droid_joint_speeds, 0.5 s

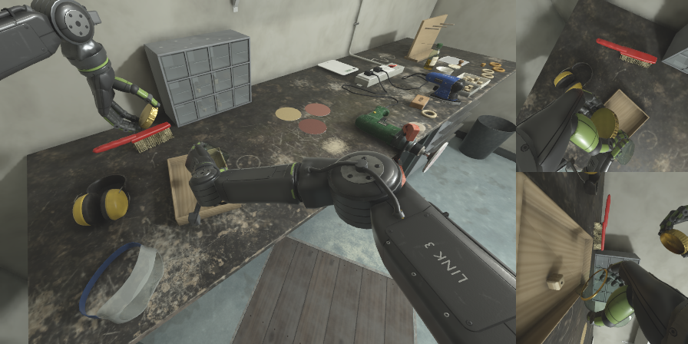R joints 85 -17 -113 65 -164 53 -140, 579 225 101, 80 -21 -56, 34 93 14, 65, tips 16 6 124, 21 86 125, 4 86 125, -12 88 122, -28 89 109. L joints 119 56 -110 75 102 -87 126, 567 375 266, 35 -59 -73, 14 -74 66, 59, tips 14 -9 124, 21 -82 125, 4 -84 125, -12 -79 122, -27 -80 109. Torso joints 388. Camera 104 16 560, 70 10 -70, 15 -99 0

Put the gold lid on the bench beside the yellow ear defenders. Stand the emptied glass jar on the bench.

[-0.06, 0.12, 0.21, 0.08, -0.03, -0.01, 0.03, 0.48, -0.002, 0.000, 0.000, 0.000, 0.000, 0.000, 0.000, 0.000, 0.000, 0.000, 0.000, 0.000, 0.000, 0.000, 0.000, -0.06, 0.02, -0.05, 0.00, -0.11, 0.10, -0.09, 0.54, 0.000, 0.000, 0.000, 0.000, 0.000, 0.000, 0.000, 0.000, 0.000, 0.000, 0.000, 0.000, 0.000, 0.000, 0.000, 0.004]
